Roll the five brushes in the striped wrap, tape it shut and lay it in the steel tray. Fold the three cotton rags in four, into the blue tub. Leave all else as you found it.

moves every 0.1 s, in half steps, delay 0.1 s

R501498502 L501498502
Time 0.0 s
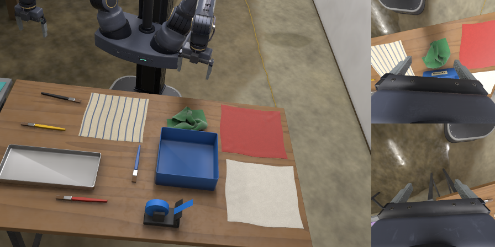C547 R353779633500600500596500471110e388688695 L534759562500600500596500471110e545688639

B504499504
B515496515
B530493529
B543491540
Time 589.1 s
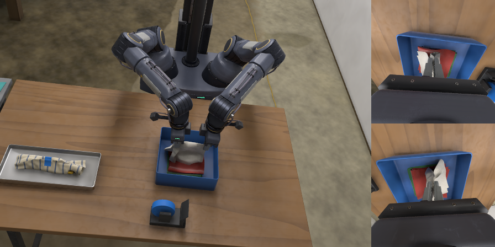C547 R521790490507599508502492600005e469723546 L549790489493599509497508400004e598715545

R498522486 L500522484
R500522487 L498522486502500499500
R500520487501502502500 L500520487
R500518487 L500518487
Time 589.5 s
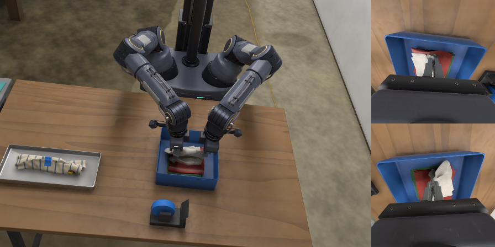C547 R521795486508599509502490600005e471728543 L549795485493599510497510401004e596720542

R500518487 L500516487
R500516487500500500500 L500516487
R500516487 L500518487
R498514488 L500516487
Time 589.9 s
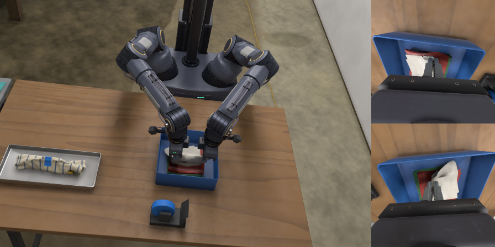C547 R521799483507599510503489599005e473731541 L549799482494599510497510401004e594723540

R498512491 L501512492
R500508494 L500506494
hold
R498500501
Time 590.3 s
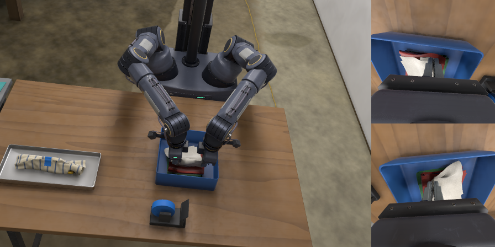C547 R521801481507599510503489599005e474733540 L548801480493599510497510401004e593725539

hold
hold
R501488504497500500500 L500488503
R501476507496500501500 L501476507497500500500
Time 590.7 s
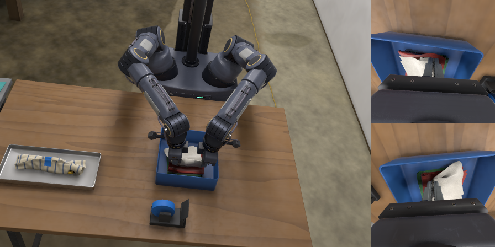C547 R521801481507599510503490599005e474732541 L548801480493599510497510401004e593725539

R499464508496500501500 L501464510496500501500
R500460513496500501500 L500460513496500501500
R500460516 L502460514496500501500
R499462517497500500500 L501462517
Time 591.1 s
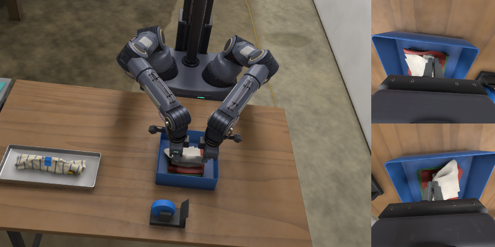C547 R521794483507600506503493600005e472726543 L548794482493600507497507400004e595719543

R500462518497500500500 L500462518497502500500
R500460521497502500500e485480513 L500460521e513480515
R501460523497500500500 L501458523497500500500
R501458523497500500500 L504458523497498500500
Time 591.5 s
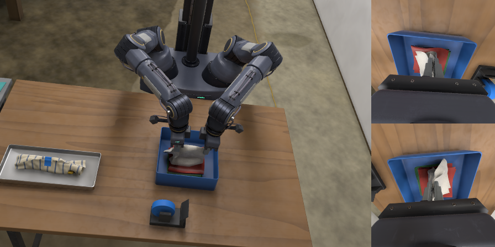C547 R521786486507600504503496600005e469721547 L549786486493600505496504400004e598713547

R501456526497500500500 L501456526497500500500
R501452528497500500500 L501452528497500500500
R499448530 L502450530497500500500
R500448531497500500500 L502450530497500500500
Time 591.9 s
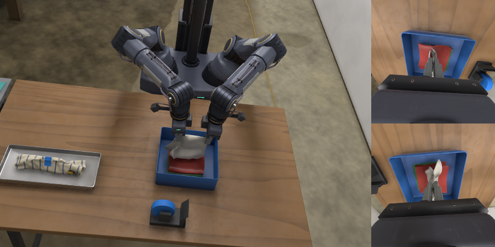C547 R521775492507600502503498600005e467714552 L549775492493600502497502400004e601706553

R502454533496500501500 L502454533497500500500
R500460534 L500458534497500500500
R501464536 L501464536
R501468538 L501468538
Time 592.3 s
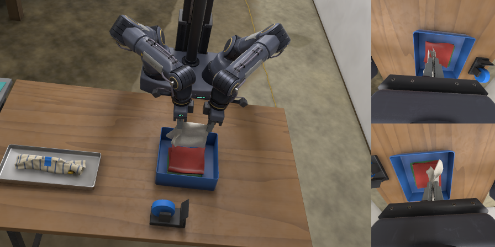C547 R521767499507600500503500600005e464707558 L549766498493600500497500400004e603700559

R501474541 L502472543
R501476544 L502474546
R500480547e484486521 L502482546
R500486547 L502488546
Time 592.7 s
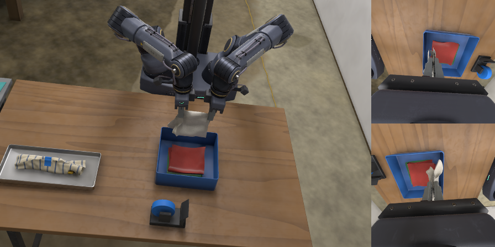C547 R522761507507600500503500600005e461703563 L549761507493600500497499400004e606695566

R500496550 L502494548
R502500551 L502500551
R501504554 L503504556
R501506554 L503506553
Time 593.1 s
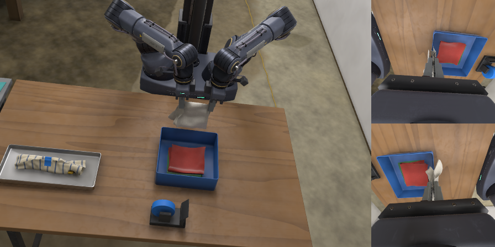C547 R522760518507600500503500600005e458699570 L550761517493600500497500400004e609691574

R502508548 L502508546
R501510536 L500510537
R499520524 L501518526
R500530516 L501528517
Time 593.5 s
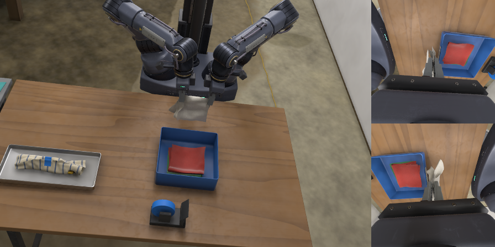C547 R522763527507600500503500600005e456696574 L550763526493600500497500400004e610689579

R499538511 L502538512
R501542510 L501544510
R499536508 L501536507
R500526506 L500526506
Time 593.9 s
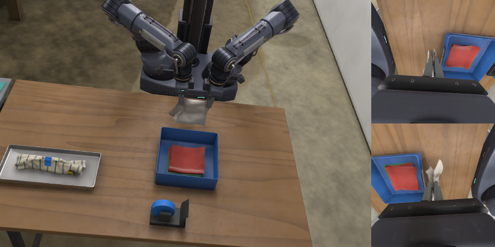C547 R523772529507600500503500600005e456697573 L550772528493600500497500400004e611690577

R500512503 L501514504
R500504503
hold
hold
